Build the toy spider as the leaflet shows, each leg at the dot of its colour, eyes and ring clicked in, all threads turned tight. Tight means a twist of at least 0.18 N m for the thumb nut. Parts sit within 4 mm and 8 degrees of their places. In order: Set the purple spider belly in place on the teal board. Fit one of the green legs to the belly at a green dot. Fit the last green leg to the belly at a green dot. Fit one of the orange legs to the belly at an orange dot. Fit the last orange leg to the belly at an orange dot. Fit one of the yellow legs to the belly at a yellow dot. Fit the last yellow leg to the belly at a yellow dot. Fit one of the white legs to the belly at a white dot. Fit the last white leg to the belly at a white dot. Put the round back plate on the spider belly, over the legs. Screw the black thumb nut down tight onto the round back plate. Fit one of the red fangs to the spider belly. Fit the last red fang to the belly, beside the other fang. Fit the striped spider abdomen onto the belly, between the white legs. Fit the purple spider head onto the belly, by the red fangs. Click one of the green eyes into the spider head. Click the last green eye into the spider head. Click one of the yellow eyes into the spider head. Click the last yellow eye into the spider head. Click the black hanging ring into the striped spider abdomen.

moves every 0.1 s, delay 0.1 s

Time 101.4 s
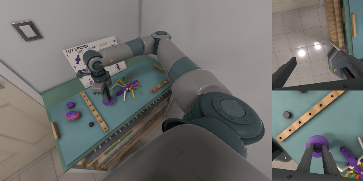C549 R461622337500600500509500600025e537555377 L360591246500600500578500563128e351548165 E461549

R539500560501509500500
R538499560501508500500
R538498559501508500500
R536499556501508500500
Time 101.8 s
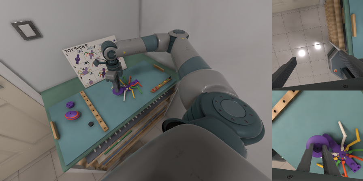C549 R474622357500600499519501598025e557553377 L360590246500600500578500563128e351547165 E461549

R533500550501508500500
R526505540501506500500e523499495
R520509530501504499500
R512512518
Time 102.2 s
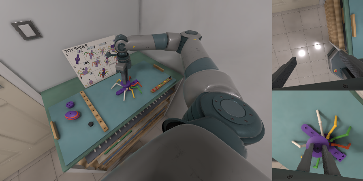C549 R484622374499600500528501596025e570554375 L360590246500600500578500563128e351547165 E461549

R507511509500502500500
R503507503
hold
hold
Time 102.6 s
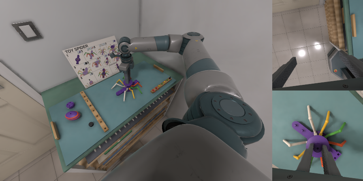C549 R488627379500600500530500595025e573555374 L360591246500600500578500563128e351548165 E461549

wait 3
R500499499
hold
hold
R500499499
hold
hold
R501501499
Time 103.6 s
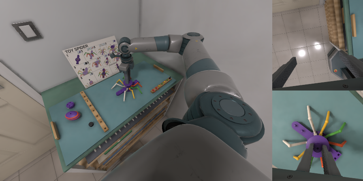C549 R487627379500600500530500595025e572556374 L360591246500600500578500563128e351548165 E461549

R501503498
R501505498
R501506499
R501506499
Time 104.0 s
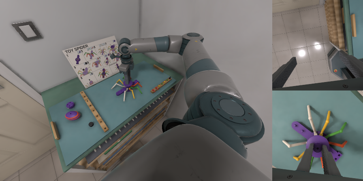C549 R487628379500600500530500595025e572556374 L360591246500600500578500563128e351548165 E461549

R501506500
R501507499
R500506499
R500506499
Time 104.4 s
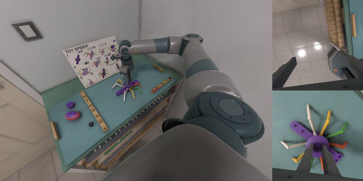C549 R487631379500600500530500595025e573557374 L360591246500600500578500563128e351548165 E461549

R501499499
hold
hold
hold
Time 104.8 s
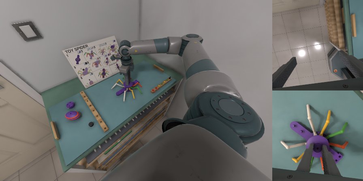C549 R487631379500600500530500595025e572557374 L360591246500600500578500563128e351548165 E461549

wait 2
R500495499
R500491499
R500491499
hold
